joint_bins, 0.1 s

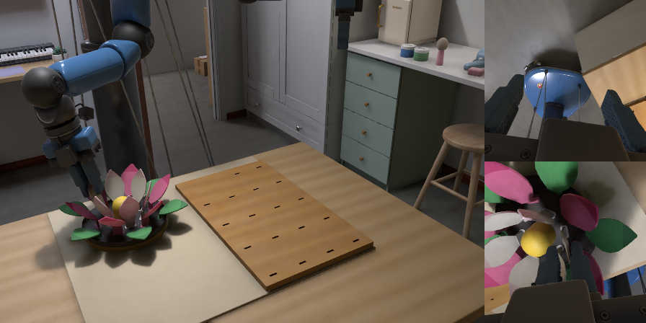R joints 99 1 93 13 -98 -17, 79 -561 104, 23 5 -97, -96 -16 -24, 16. L joints -22 32 82 0 -113 21, 571 22 279, 0 0 -100, 0 -100 0, 94. Torso joints 836. Base. Camera 552 -1325 581, -18 87 -45, 98 19 -3

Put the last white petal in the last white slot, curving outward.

129 127 137 127 122 129 152 128 128 128 128 128 128 255 128 128 128 128
